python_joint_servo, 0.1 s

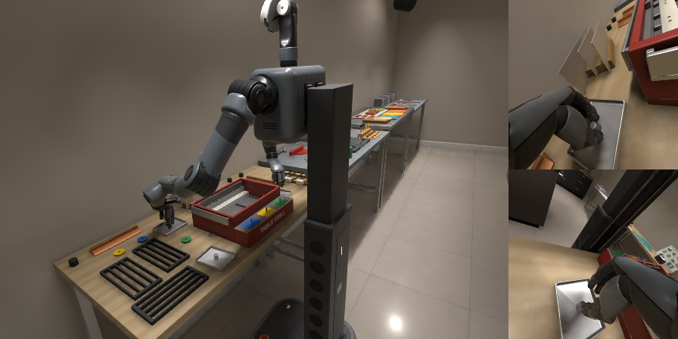R joints -10 51 -26 115 74 -91 -110, 268 -263 71, 0 1 -100, -76 65 0, 27, tips 17 25 124, 25 68 124, 6 68 125, -13 40 67. L joints 8 39 -28 84 62 -43 -38, 521 272 23, 0 0 -100, -70 71 0, 17, tips 17 -30 124, 25 -65 124, 6 -64 125, -13 -40 67. Torso joints 875. Base. Camera -473 939 656, 57 -75 -33, -81 -58 -6
right.servo_j([-0.183, 0.887, -0.452, 2.009, 1.296, -1.588, -1.913])
right.gripper.move(0.027)
right.move_thumb(0.017, 0.025, 0.124)
right.move_index(0.025, 0.068, 0.124)
right.move_middle(0.006, 0.068, 0.125)
right.move_ring(-0.013, 0.040, 0.067)
left.servo_j([0.139, 0.684, -0.485, 1.459, 1.086, -0.756, -0.663])
left.gripper.move(0.017)
left.move_thumb(0.017, -0.030, 0.124)
left.move_index(0.025, -0.065, 0.124)
left.move_middle(0.006, -0.064, 0.125)
left.move_ring(-0.013, -0.040, 0.067)
torso.move(0.875)
base.move(0.000, 0.000, 0.000)

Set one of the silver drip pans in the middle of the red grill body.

right.move_middle(0.006, 0.068, 0.124)
right.move_ring(-0.013, 0.039, 0.067)
left.servo_j([0.140, 0.682, -0.486, 1.456, 1.084, -0.753, -0.664])
left.gripper.move(0.009)
left.move_thumb(0.017, -0.035, 0.124)
left.move_index(0.025, -0.062, 0.124)
left.move_middle(0.006, -0.059, 0.125)
